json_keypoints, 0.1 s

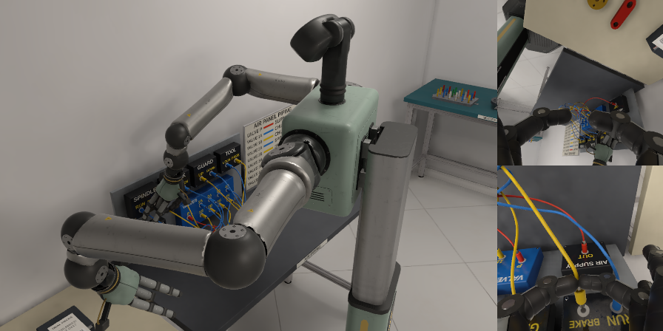R 572 59 227, 28 -5 -96, 29 96 3, 0, tips 0 -11 129, 23 78 145, 0 6 131, -23 77 145. L 345 500 330, 8 -55 -83, 99 15 0, 17, tips 0 18 128, 23 -100 131, 0 -16 131, -23 -100 131. Base. Camera -231 1078 1077, 39 -79 -47, -90 -43 -2
{"right": {"points": [539.0, 65.0, 341.9, 569.5, 49.4, 226.5, 575.3, 68.5, 227.2], "thumb": [0.0, -11.0, 129.1], "index": [23.0, 78.1, 145.2], "middle": [0.0, 5.6, 131.1], "ring": [-23.0, 77.3, 145.1]}, "left": {"points": [334.6, 566.5, 429.5, 363.0, 502.9, 330.0, 326.5, 497.2, 330.1], "thumb": [0.0, 18.1, 128.4], "index": [23.0, -100.3, 131.3], "middle": [0.0, -16.5, 130.6], "ring": [-23.0, -100.3, 131.3]}, "base": [0.0, 0.0, 0.000]}

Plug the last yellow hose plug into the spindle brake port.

{"right": {"points": [555.9, 59.5, 336.8, 586.7, 43.9, 221.5, 592.7, 63.2, 222.2], "thumb": [0.0, -6.1, 126.1], "index": [23.0, 77.7, 145.4], "middle": [0.0, -2.4, 126.2], "ring": [-23.0, 77.4, 145.0]}, "left": {"points": [334.7, 566.3, 429.4, 363.1, 502.6, 330.0, 326.5, 497.0, 330.1], "thumb": [0.0, 18.2, 128.5], "index": [23.0, -103.6, 128.0], "middle": [0.0, -17.0, 130.3], "ring": [-23.0, -103.6, 128.0]}}
